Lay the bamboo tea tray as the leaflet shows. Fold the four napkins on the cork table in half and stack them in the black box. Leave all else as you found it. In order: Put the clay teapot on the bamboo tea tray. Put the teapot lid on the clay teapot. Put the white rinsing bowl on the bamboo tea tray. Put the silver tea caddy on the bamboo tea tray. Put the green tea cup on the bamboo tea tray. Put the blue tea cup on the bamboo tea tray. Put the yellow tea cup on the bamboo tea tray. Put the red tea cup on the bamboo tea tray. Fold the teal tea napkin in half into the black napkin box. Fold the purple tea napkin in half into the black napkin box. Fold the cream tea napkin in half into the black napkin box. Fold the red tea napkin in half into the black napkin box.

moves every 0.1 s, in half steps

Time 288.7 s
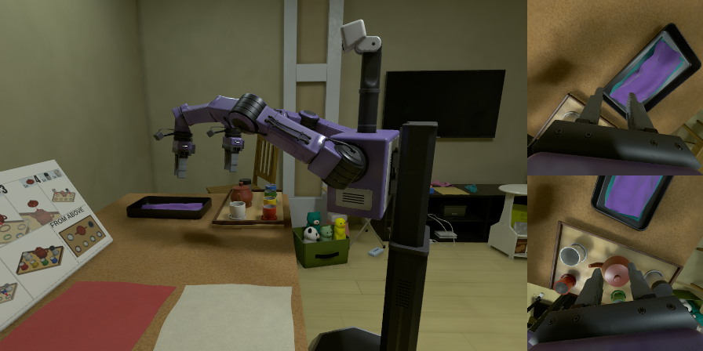C513 R464565539491599495454500589045e545520577 L420565516487599493453500588042e487508461

hold
hold
hold
B500500502
B500500508
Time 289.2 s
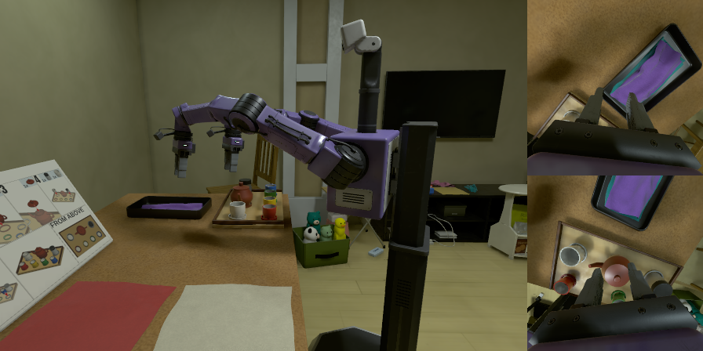C513 R464565539491599495453500588045e545520577 L420565515488599493453500588042e487508461

B500500519
B500500530
R500500496 L498500495 B500500540
R500500496500498500500 B500500548
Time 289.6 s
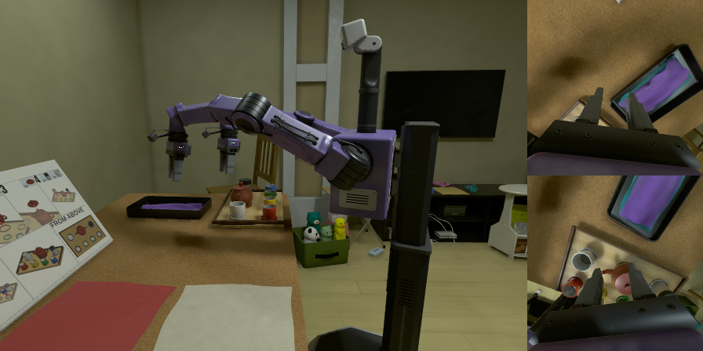C513 R460565527491599494446500584045e539520574 L419565500488599492445500584042e490508453

R500500496 L500500496 B500500557
B500500564
L502498496 B500500571
B500500577
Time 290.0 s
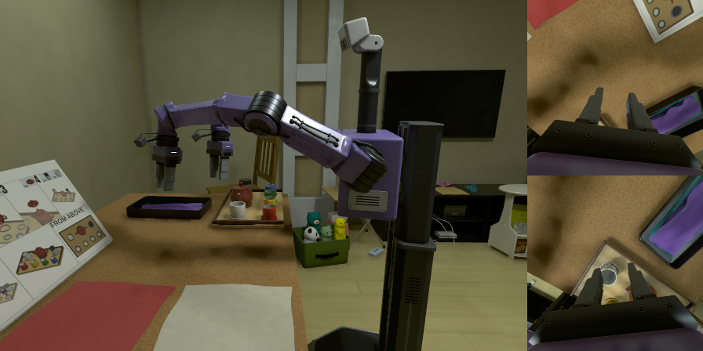C513 R457565502492599492431500572045e526520562 L421565467490599490431500572042e499508435

B500500582
R501500498 B500500584
B500500586
B500500587
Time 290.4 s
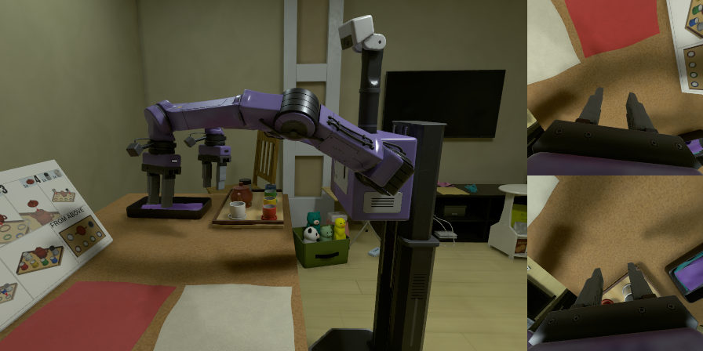C513 R459565468495599491416500554045e512520544 L432565426493599488416500554042e515508414

B500500588
B500500586
B500500583
R502498501 B500500578
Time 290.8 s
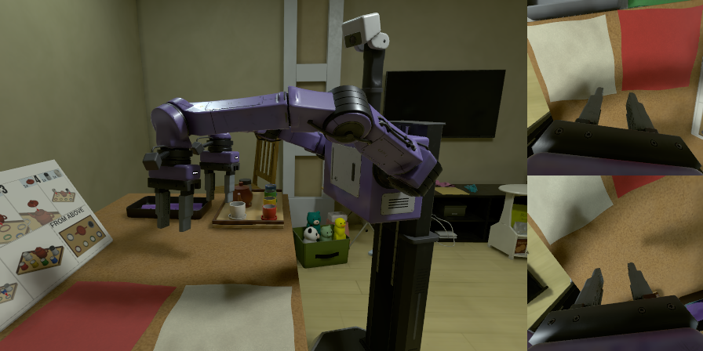C513 R469565437497599490405500532045e502520523 L453565389496599487405500532042e537508397

B500500573
B500500567
B500500559
L499500502 B500500551
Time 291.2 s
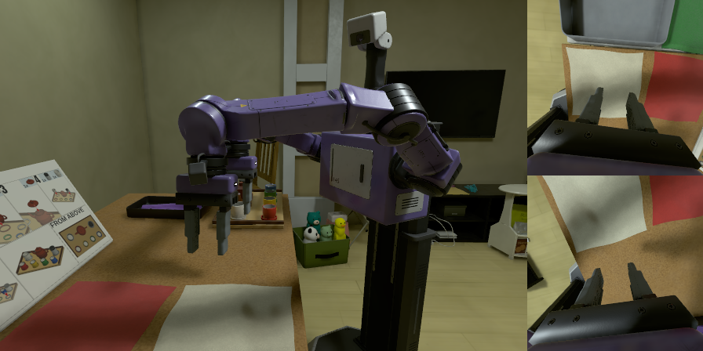C513 R482565415499599489401500514045e498520504 L475565365498599486401500514042e557508388

B500500542
R498500504 B500500533
L498500504 B500500523
B500500513
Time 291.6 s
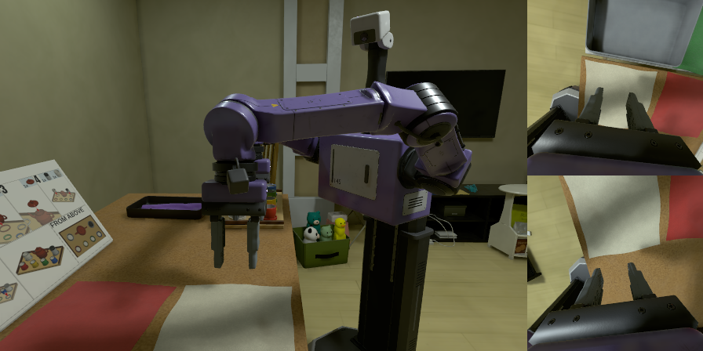C513 R489565405500599489400500505045e498520495 L486565355499599486400500505042e567508385

R496500503 L495500504
hold
hold
R499500502
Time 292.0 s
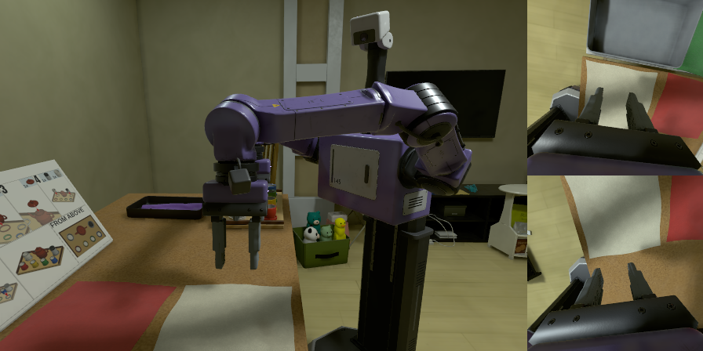C513 R489565405500599489400500505045e498520494 L486565355499599486400500505042e568508385

hold
hold
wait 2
R498506499 L498506499
R497516496 L496516498
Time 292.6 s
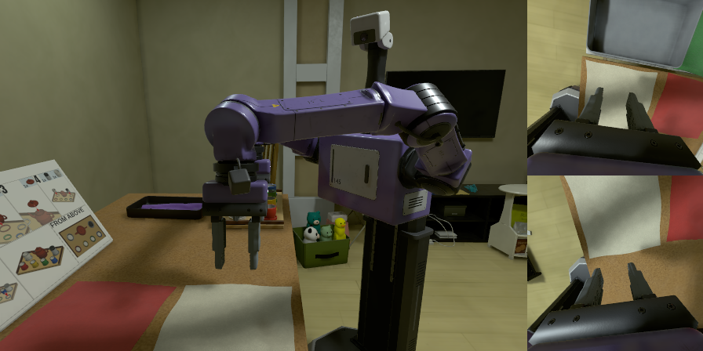C513 R489565405500599489400500505045e497520494 L486565355499599486400500505042e568508385

R492530494502500501500 L494530495503500499500
R488544492503500499500 L488544492504500500500
R484558487504500500500 L486558488
R480570485504498500500 L482570486507498499500
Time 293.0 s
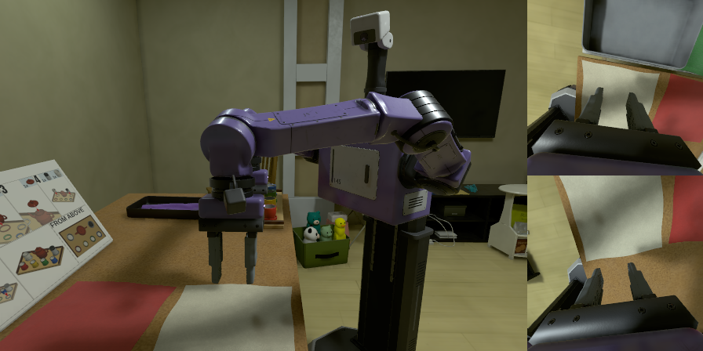C513 R487572404500600491400500505045e498523493 L484572354500599488400500505042e566511384

R480576483506498501500 L480578485
R479578485 L480580485507498499500
R480572485504500500500 L481574488
R484562487504500500500 L485562490504500500500
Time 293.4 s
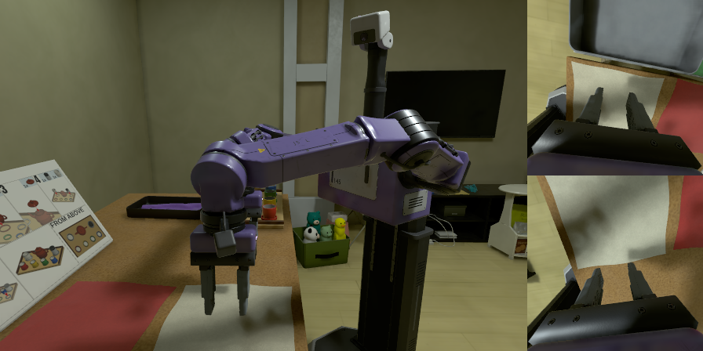C513 R484584401500600494400500504045e500529488 L482584352500600492400501504042e561519384

R487548491 L488548492
R492534494 L492534494
L495520497502500501500
R498510499
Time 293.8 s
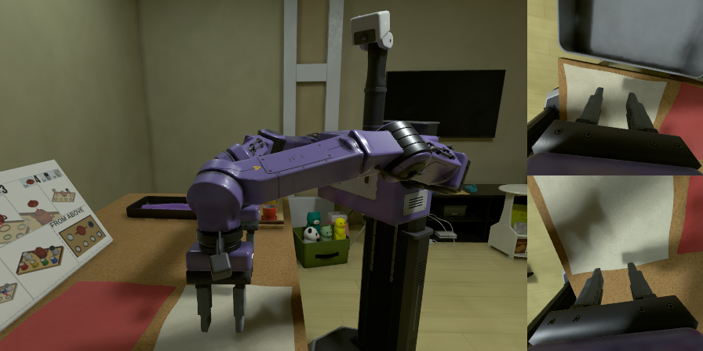C513 R482589400500600495400500504045e502533485 L480589351500600493400501504042e558524385

hold
hold
hold
R500506500 L500506500
R500516500 L500516500
